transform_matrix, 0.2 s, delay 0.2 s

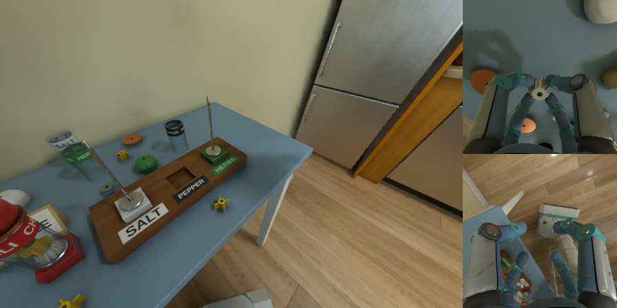R 296 -414 1125, -1 0 -100, -80 59 1, 49, tips 0 -31 123, 32 0 123, 0 31 123, -32 0 123. L 333 486 877, 0 1 -100, 68 -73 -1, 23, tips 0 18 122, 19 0 122, 0 -18 123, -18 0 122. Base. Head -13 42. Camera 157 -18 1130, 73 -16 -67, -22 -98 0
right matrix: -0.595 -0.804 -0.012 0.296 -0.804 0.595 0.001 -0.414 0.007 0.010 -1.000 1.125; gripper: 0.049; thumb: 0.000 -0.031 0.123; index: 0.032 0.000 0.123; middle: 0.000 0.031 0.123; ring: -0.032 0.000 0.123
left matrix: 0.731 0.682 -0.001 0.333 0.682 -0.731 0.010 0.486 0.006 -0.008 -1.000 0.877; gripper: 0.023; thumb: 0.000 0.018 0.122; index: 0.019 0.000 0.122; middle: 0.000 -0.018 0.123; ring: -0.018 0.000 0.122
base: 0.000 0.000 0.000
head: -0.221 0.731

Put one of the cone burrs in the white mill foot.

right matrix: -0.594 -0.804 -0.012 0.296 -0.804 0.595 0.001 -0.414 0.006 0.010 -1.000 1.125; gripper: 0.050; middle: 0.000 0.032 0.123
left matrix: 0.731 0.682 -0.004 0.336 0.682 -0.731 0.009 0.423 0.004 -0.009 -1.000 0.951; gripper: 0.009; thumb: 0.000 0.012 0.119; index: 0.009 0.000 0.118; middle: 0.000 -0.007 0.117; ring: -0.007 0.000 0.117
head: -0.222 0.729
